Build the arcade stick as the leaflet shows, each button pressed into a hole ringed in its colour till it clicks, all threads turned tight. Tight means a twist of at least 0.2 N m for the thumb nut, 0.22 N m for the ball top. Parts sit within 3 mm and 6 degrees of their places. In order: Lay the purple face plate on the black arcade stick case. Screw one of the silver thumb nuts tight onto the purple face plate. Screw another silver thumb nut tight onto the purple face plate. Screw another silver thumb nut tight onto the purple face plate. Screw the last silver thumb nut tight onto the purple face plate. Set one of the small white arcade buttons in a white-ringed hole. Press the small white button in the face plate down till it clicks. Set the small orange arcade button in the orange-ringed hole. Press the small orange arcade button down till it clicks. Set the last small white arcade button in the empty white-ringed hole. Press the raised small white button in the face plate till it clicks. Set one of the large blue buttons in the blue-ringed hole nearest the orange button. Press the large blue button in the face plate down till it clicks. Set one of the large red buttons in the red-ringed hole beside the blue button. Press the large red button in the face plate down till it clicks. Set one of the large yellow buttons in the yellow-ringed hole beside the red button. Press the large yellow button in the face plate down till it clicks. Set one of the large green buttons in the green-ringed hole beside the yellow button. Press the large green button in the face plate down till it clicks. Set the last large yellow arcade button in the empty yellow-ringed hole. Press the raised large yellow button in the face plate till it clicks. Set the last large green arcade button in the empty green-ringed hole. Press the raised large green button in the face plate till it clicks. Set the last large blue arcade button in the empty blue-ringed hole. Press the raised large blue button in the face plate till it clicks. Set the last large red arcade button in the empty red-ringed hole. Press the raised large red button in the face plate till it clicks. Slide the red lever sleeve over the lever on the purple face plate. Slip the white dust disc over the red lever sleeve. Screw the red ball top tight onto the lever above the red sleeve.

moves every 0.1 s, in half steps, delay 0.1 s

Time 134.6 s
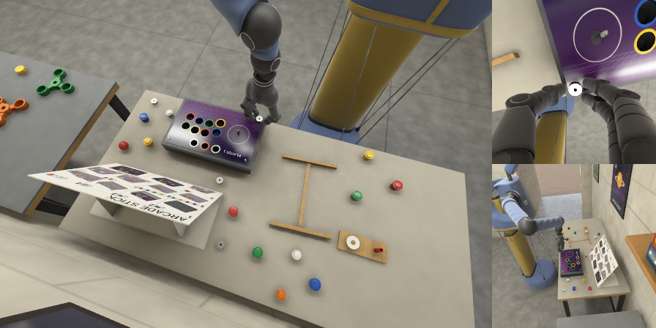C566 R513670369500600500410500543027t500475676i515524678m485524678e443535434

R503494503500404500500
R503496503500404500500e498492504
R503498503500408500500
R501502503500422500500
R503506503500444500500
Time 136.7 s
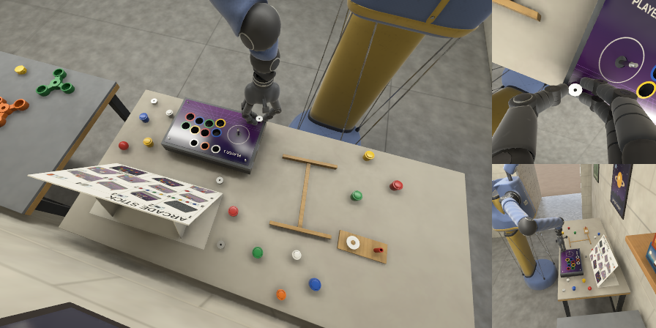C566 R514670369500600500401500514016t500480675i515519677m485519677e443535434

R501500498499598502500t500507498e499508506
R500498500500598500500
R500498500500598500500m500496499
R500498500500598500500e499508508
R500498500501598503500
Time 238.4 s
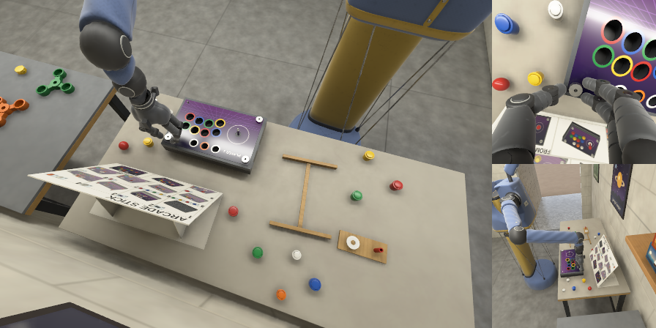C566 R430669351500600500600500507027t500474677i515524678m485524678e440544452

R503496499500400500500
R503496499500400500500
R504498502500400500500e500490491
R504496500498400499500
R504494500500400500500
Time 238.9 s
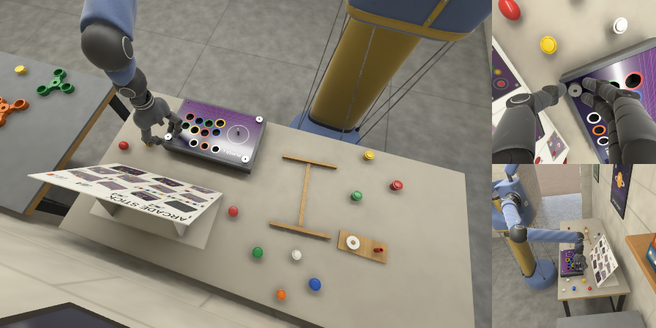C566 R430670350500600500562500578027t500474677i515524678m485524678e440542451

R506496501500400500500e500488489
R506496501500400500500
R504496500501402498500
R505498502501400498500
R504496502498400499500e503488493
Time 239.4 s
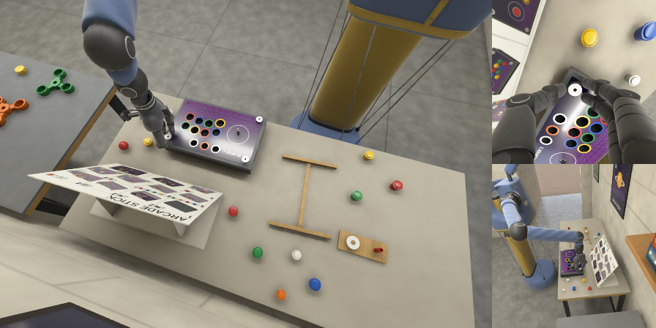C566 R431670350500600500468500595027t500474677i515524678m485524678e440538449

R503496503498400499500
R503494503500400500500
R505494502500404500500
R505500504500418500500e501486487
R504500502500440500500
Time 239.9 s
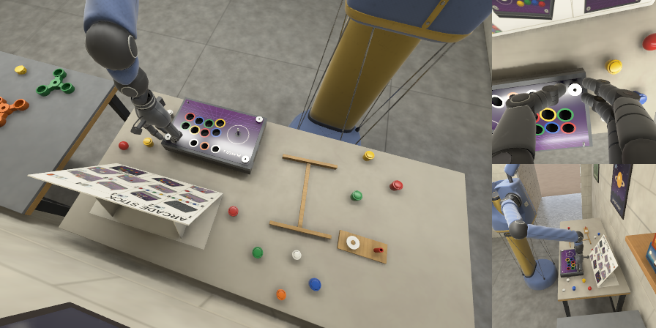C566 R431670351500600500406500534027t500474677i515524678m485524678e441534448

R502502501500468500500
R503506503
R502500501
R502500501
hold
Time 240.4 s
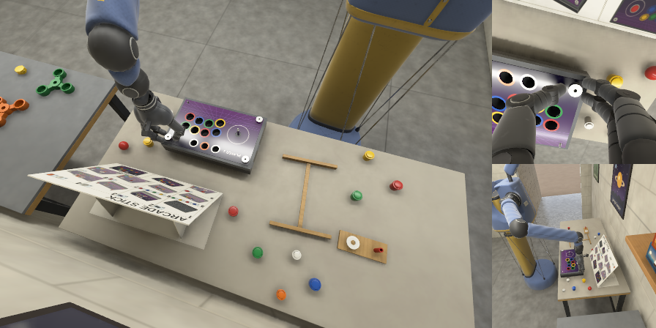C566 R431671351500600500401500514027t500474676i515524678m485524678e441533447

Rt500499500
Rt500504500i500495500m500495500
R504496502i500497500m500497500
R504494502500506500500t500503499
R504494502500508500500t500503499i500497499m500498499
R504492500499514502500
R504492500501536503500t500504499i500496499m500496499
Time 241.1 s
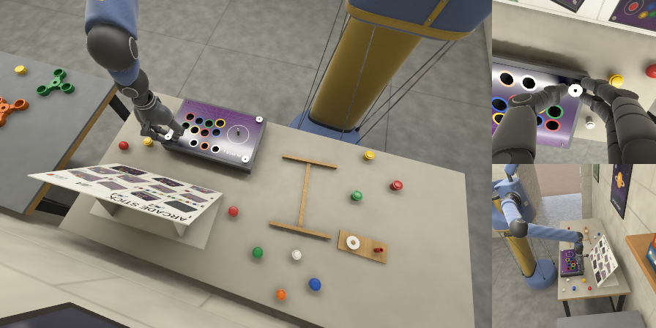C566 R431670351500600500402500518020t500478676i515521678m485521677e441533448

R503494499502560501500t500504499i500496499
R501498498500582500500t500505499i500496499m500496499
R500498500499596502500t500506498i500495498m500496499
R500496500499602502500t500506498i500496499m500495499e499516502
R500496500500604500500
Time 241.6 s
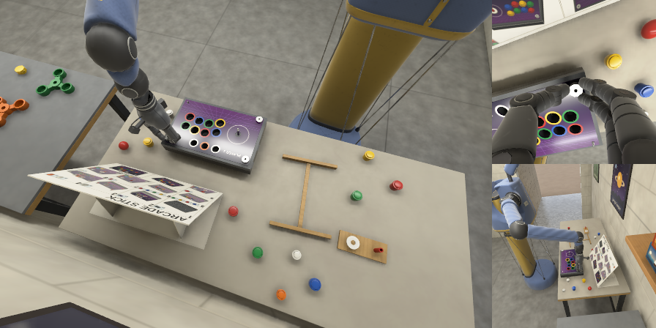C566 R431670350500600500433500575013t500481675i515517677m485517677e441537449

R500496500500604500500
R499498502499602502500i500496499e499516497
R499498502501602503500
R499498502499602502500t500506498
R501498503500602500500
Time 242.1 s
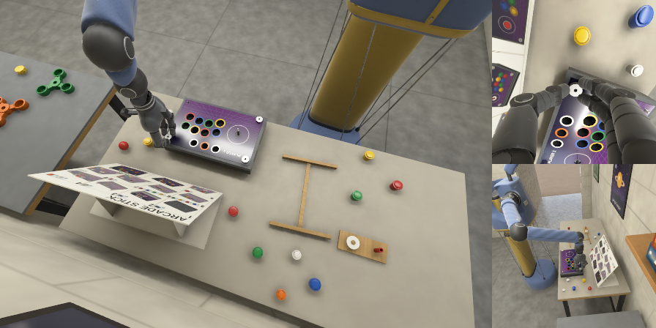C566 R430670350500600500521500598013t500482675i515517677m485517677e440540450

R501496503500602500500
R501498503502600501500e501512498
R501498503501598503500
R501496503499598502500
R502496505499598502500e499510502
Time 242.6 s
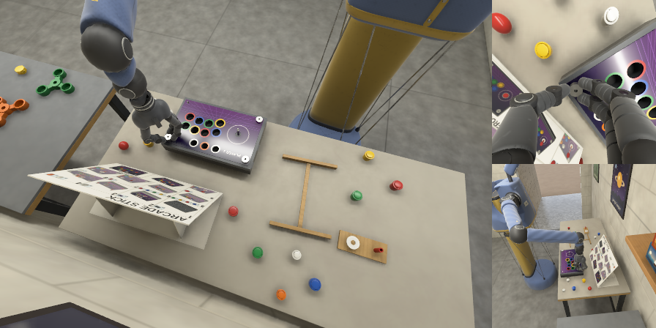C566 R430670350500600500590500543013t500482675i515517677m485517677e440544452

R502496505500598500500
R503496503500598500500
R503498503500600500500
R505498504500598500500
R505498504499598502500e500508500
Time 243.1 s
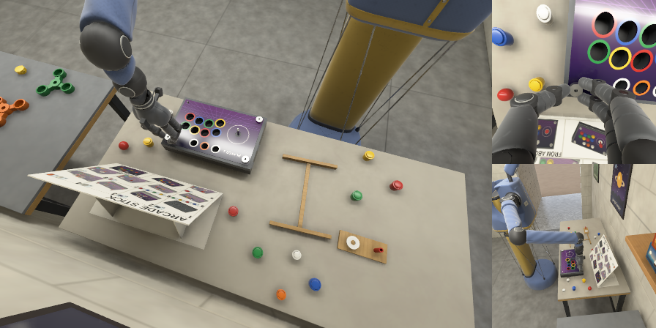C566 R430670351500600500590500456013t500482675i515517677m485517677e440547453

R505496502501598503500
R505496502502598501500m500495498
R505498502500598500500
R505498502500598500500
R506496501499598502500e501512498
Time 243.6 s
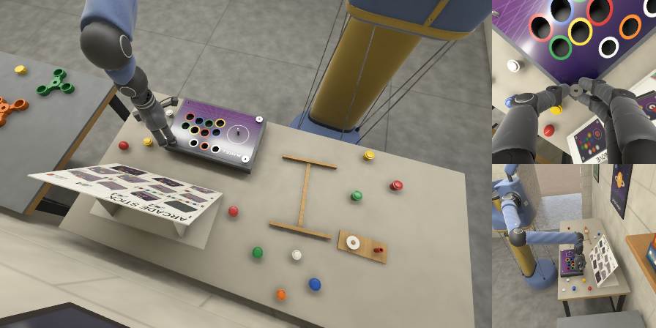C566 R430670352500600500522500402013t500482675i515517677m485517677e440550454

R504496500499598502500
R504496500499600502500
R504498500500600500500e501510498
R504498500500598500500
R505496498500598500500
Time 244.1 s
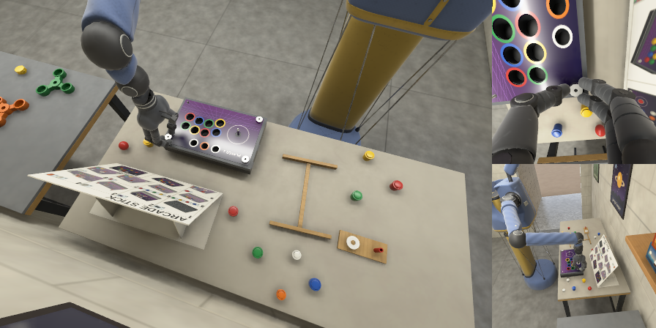C566 R431670351500600500438500422013t500482675i515517677m485517677e440552455

R503496499499590502500
R503496499499574502500e501506494
R504498500500546500500
R503496499500520500500
hold
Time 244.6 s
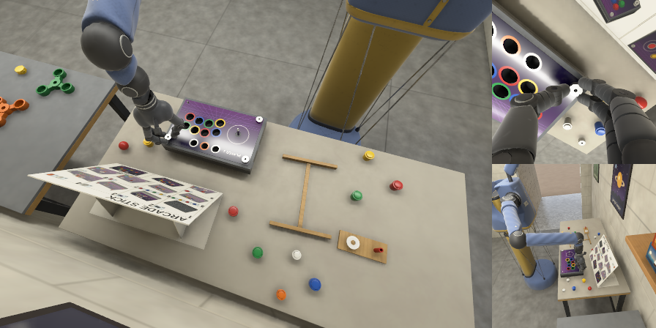C566 R431670351500600500404500474013t500482675i515517677m485517677e440553455

hold
R502496501500496500500t500504499i500498500m500497499
R502494501500488500500t500501500i500499500m500499500
R502494501500470500500t500499500i500501500m500501500
R502492501500450500500t500498500i500502500m500502500
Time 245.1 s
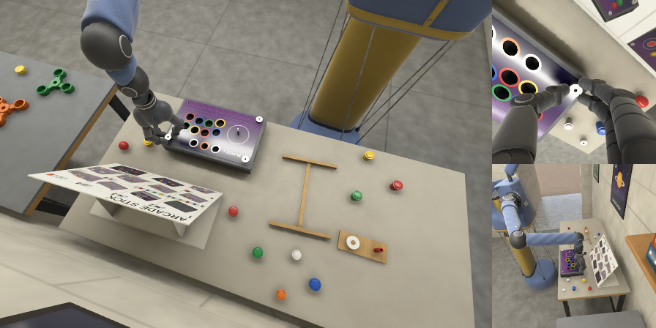C566 R431670351500600500405500468014t500481676i515517677m485517677e440553455

R501492503500428500500t500497500i500504500m500504500
R503494503500412500500e500490496
R503496503500404500500
R501496503500402500500t500499500i500502500m500502500
R499498502500402500500t500498500i500502500m500502500
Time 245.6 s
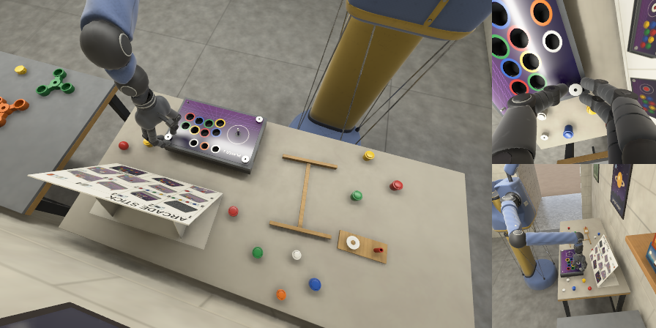C566 R431669351500600500443500418021t500477676i515521678m485521677e440551454

R499496502500402500500t500498500i500502500m500502500e499490488
R500496500500402500500t500498501m500502501
R500494500500400500500i500502501
R502496501501402498500
R502496501501402498500t500499500i500501500e500494489
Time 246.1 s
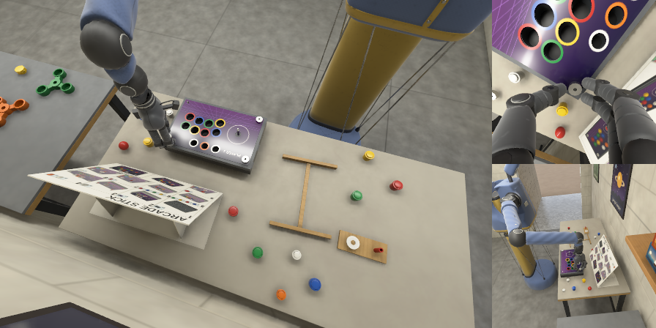C566 R430669351500600500529500404026t500475677i515524678m485524678e440549454

R502498501500402500500
R501496498500400500500e501490492
R502496501500402500500
R501494498500402500500
R503496499500402500500e500492489
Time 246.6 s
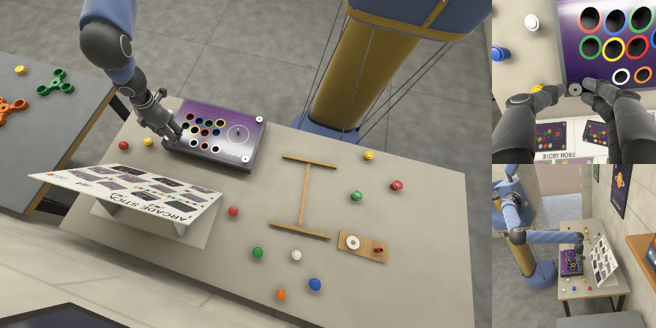C566 R430669351500600500596500471028t500474677i515524678m485524678e440546453

R503496497500400500500
R504496500500402500500e500490489
R503496499500402500500
R503496499500402500500
R504498502501402498500
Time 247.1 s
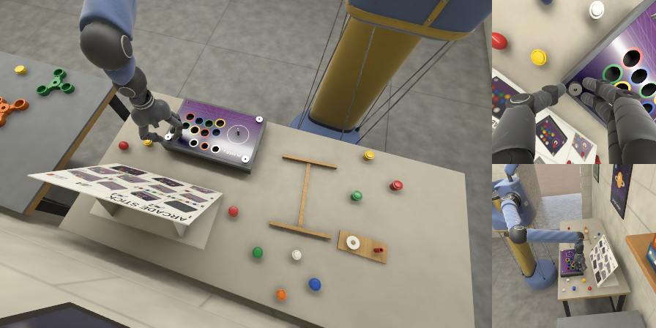C566 R430669350499600500582500557028t500474677i515524678m485524678e440543451

R504496500501402498500
R506498501498402499500
R506496501498402499500e501480492
R504496502500402500500
R504494500500400500500
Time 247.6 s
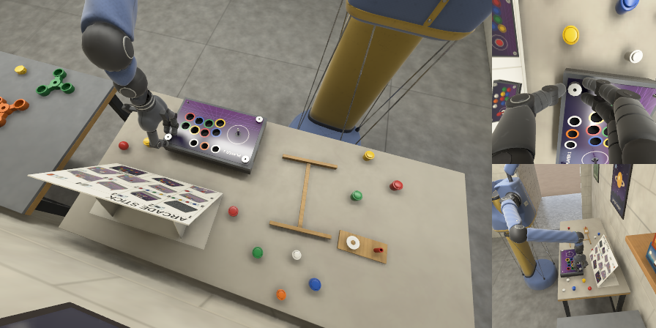C566 R430669350500600500506500600028t500474677i515524678m485524678e440539449

R505498502500402500500e501492494
R504496502500402500500
R503494503500402500500e501488492
R505494504501402498500
R505498504501406498500e501488487
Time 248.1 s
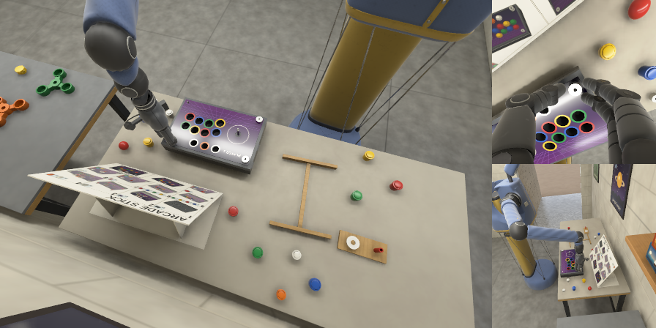C566 R431669351499600500426500567028t500474677i515524678m485524678e441536449

R504502502500420500500
R504500502498440499500
R503500503500468500500
R501496503500488500500
hold
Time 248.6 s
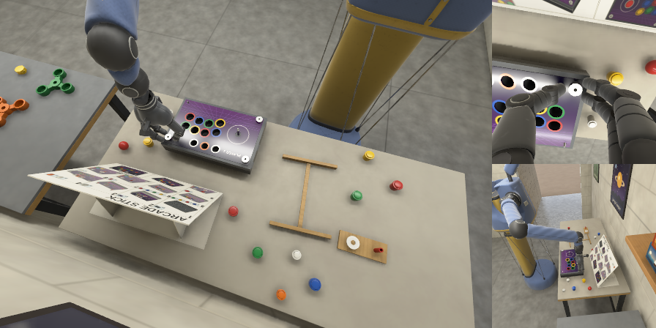C566 R431670351500600500402500519028t500474677i515524678m485524678e441534448

hold
R504496500500504500500t500505500i500496500m500495500
R504496500500506500500t500510500i500490500
R504496500500508500500t500505500m500495500
R502496501500512500500t500506500i500495500m500495500
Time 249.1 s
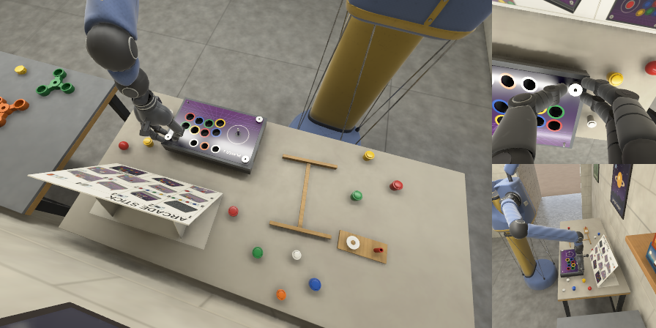C566 R431670351500600500402500521017t500480677i515519678m485520678e441534448

R502498501499532502500t500500499i500501500m500495500
R503498499499556502500t500504498i500497499m500498499e501506494
R503498499500578500500t500508497i500494498m500497498
R501496498500594500500t500510496i500492497m500496497
R500496500499602502500t500509497m500494498
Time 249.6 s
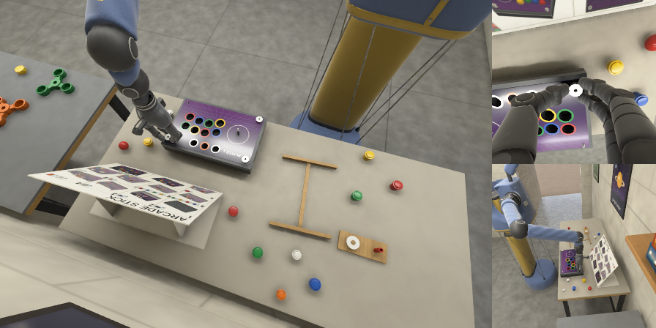C566 R431670350500600500423500563013t500482676i515517678m485518678e441536448

R500496500499602502500
R500496500500602500500e501516498
R500496500500602500500
R500494500501600503500
R499496502501600503500
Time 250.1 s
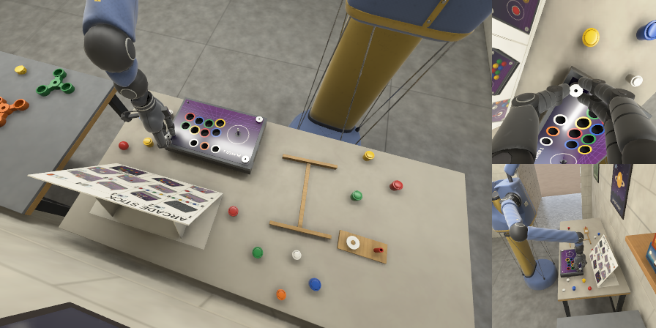C566 R430670350500600500504500600012t500482676i515517678m485517678e440541450

R501496503500600500500e498512499
R501496503500602500500
R501496503500602500500
R501496503499602502500
R503496503501602503500e502510501
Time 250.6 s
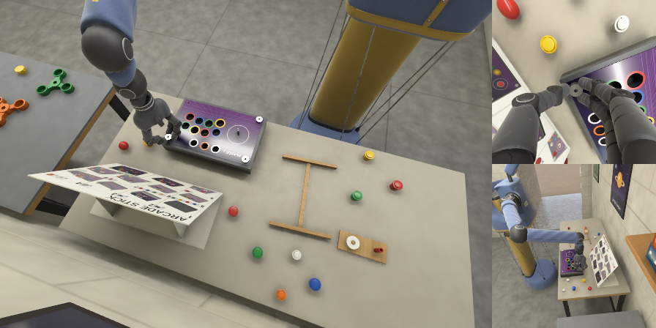C566 R430670350500600500582500558012t500482676i515517678m485517678e440544451

R503496503502602501500
R503496503500602500500
R503496503499602502500
R505496504499600502500e499512497
R505496502500600500500
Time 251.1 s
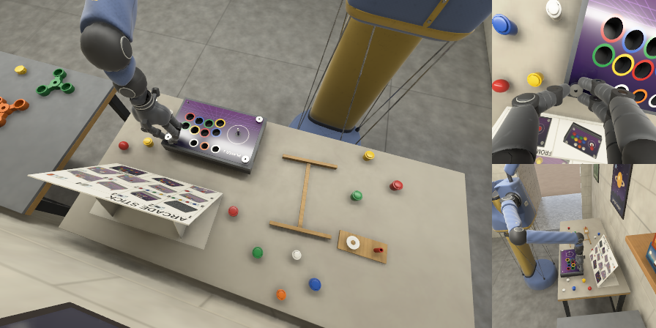C566 R430670351500600500595500469012t500482676i515517678m485517678e440547453

R505496502500598500500
R505496502500596500500
R505496502499596502500e500510500
R506496501499598502500
R506496501500598500500
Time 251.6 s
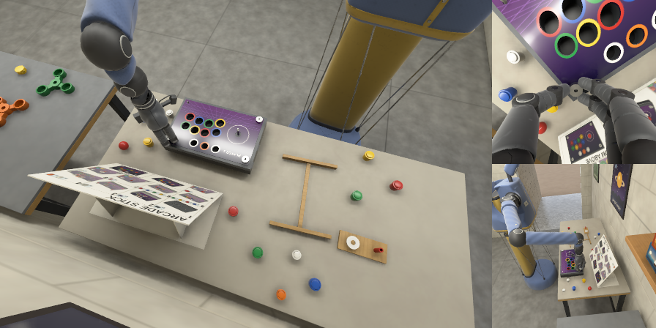C566 R430670352499600500536500407012t500482676i515517678m485517678e440549454

R506496501500598500500
R506496501500598500500e501510494
R505496498500598500500
R505496498500598500500
R505496498499596502500
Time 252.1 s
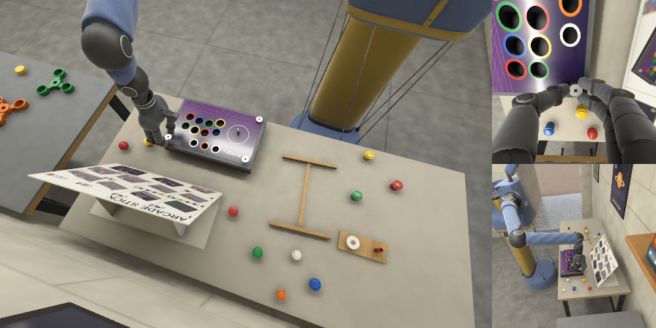C566 R431671351500600500449500414012t500482676i515516678m485517678e440552454

R505496498499596502500e501508498
R505496498500586500500
R505496498500570500500
R504496500500544500500
hold
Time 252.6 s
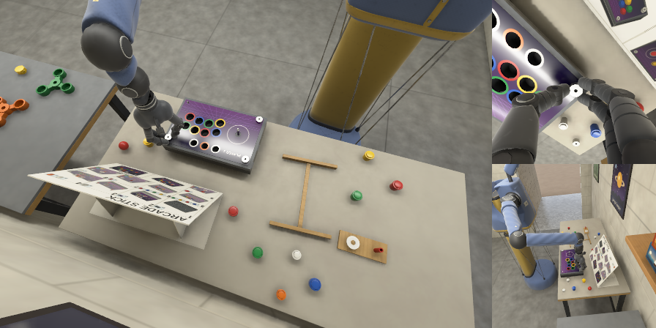C566 R431671351500600500404500471012t500482676i515517678m485517678e440554455

Rt500507497i500494498
Rt500506498i500495499m500496498
hold
R503494499500498500500t500502499i500498499m500498499
R502492501500494500500t500499500i500500499m500500501
R502492501500478500500t500498500i500501500m500501500
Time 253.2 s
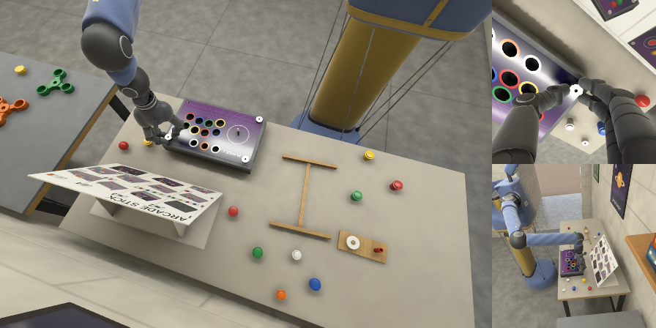C566 R431670351500600500404500473014t500481677i515517678m485518678e440554455

R502490501500456500500t500497500i500503500m500503500
R502490501500434500500t500497500i500504500m500504500
R501492503500416500500t500495500i500505500m500506500e500490496
R500496504500406500500i500504500e500490496
R500496504500402500500m500502500
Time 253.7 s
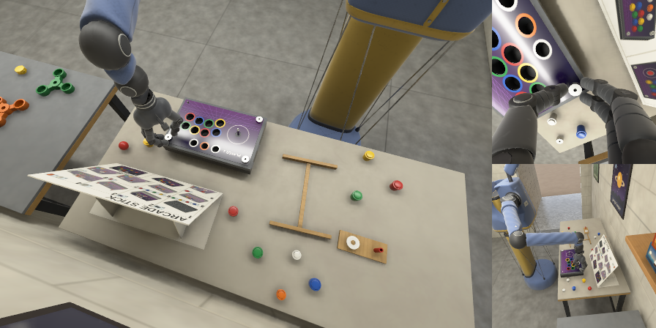C566 R431669351500600500431500427024t500476677i515522678m485524678e440552454

R499496502500400500500
R499496502500402500500i500501500e500490491
R500498500500402500500
R502496501500402500500
R502496501501402498500
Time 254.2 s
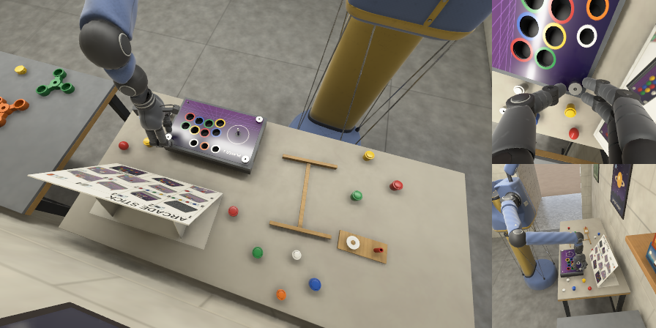C566 R430669351500600500514500401027t500474677i515524678m485525678e440549454

R499496502501402498500e500488489
R500498500500402500500
R501496498500402500500
R503496499500400500500
R503496499500402500500
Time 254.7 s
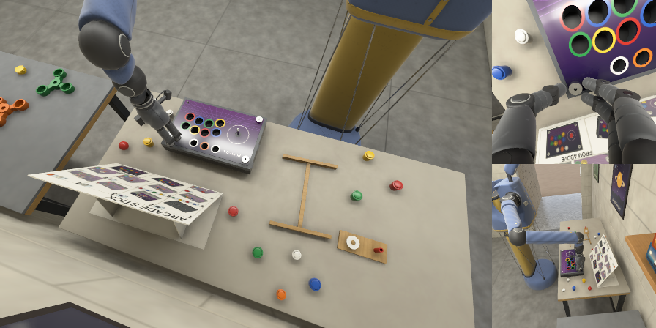C566 R430669351500600500586500449027t500474677i515524678m485525678e440547453

R502496501500402500500e501490494
R503496499500402500500
R503494499500402500500
R503494499501404498500e501490487
R503496499501402498500
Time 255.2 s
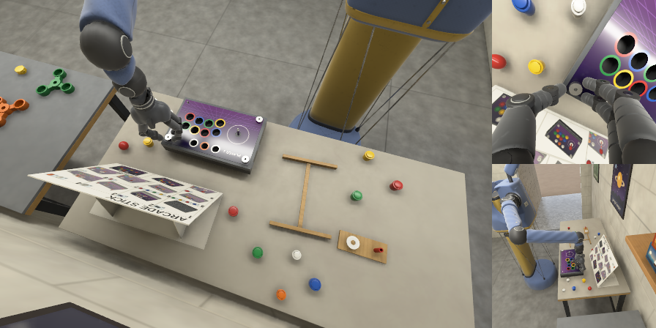C566 R430669351500600500593500536027t500474677i515524678m485525678e440544451

R504496500500402500500
R505498502498402499500e500490496
R504496502498400499500
R504496500500400500500
R506498501500404500500e500490489
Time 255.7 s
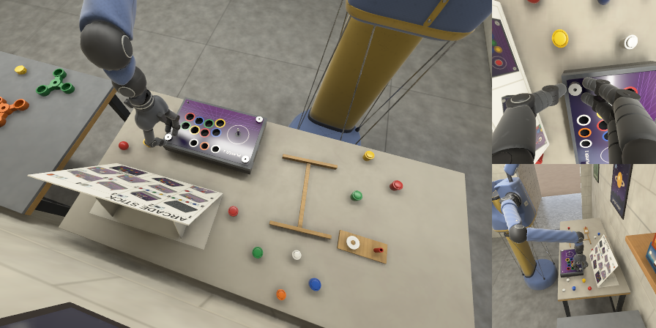C566 R430669350500600500530500595027t500474677i515524678m485525678e440541450

R504496500500402500500
R504496502500400500500
R505498502501398498500
R505496502501398498500e501486487
R504494502498400499500
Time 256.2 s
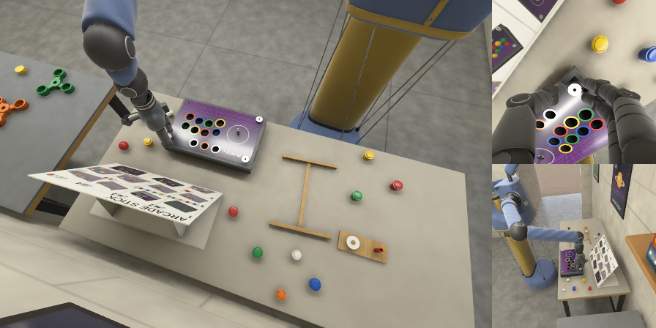C566 R431669350500600500444500583027t500474677i515524678m485525678e441537449

R503496503498402499500
R502500505500418500500
R504502502500436500500e502492486
R504502502500462500500
hold
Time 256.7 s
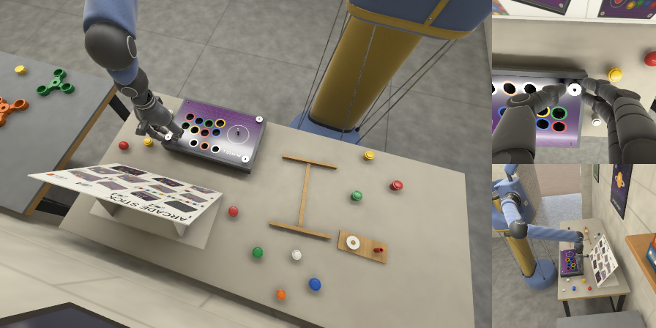C566 R431670351500600500403500523027t500474677i515524678m485525678e441534448

hold
hold
R504496502500502500500t500505500i500492500m500495500
R504496500500504500500i500490500
R504496500500508500500t500505500i500495500m500494500
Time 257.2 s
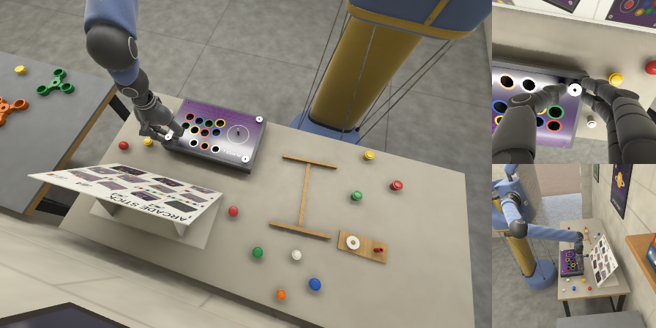C566 R431670351500600500402500522019t500478677i515519678m485521678e441534448

R504496500500514500500t500505500i500495500m500494500
R504496500500532500500t500501500i500500499m500494500
R503496499499556502500t500502499i500496499m500499499
R503498499499578502500t500505498i500494498m500497498
R502498501500594500500t500508497i500493498m500494497
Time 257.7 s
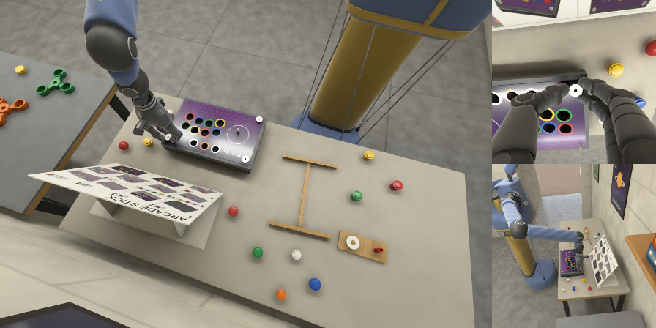C566 R431670350500600500418500558014t500481676i515516678m485518678e441537449

R500496500500600500500e502516496
R500496500502602501500t500508497i500493498m500493498
R502496501501600503500
R502496501499600502500
R500496500499602502500e498514499
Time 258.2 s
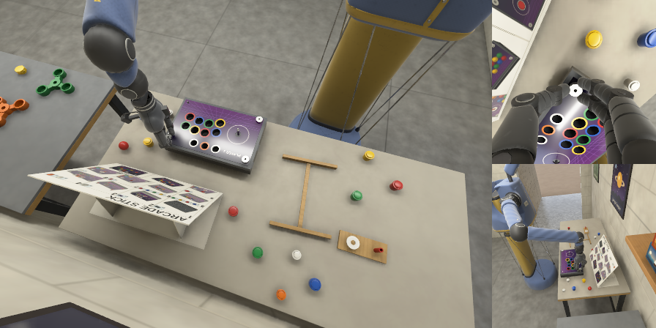C566 R430670350500600500495500600012t500481676i515516678m485517678e440541450

R500496500500602500500
R502496501500600500500
R501496503500602500500e498514499
R501496503499602502500
R501496503499602502500
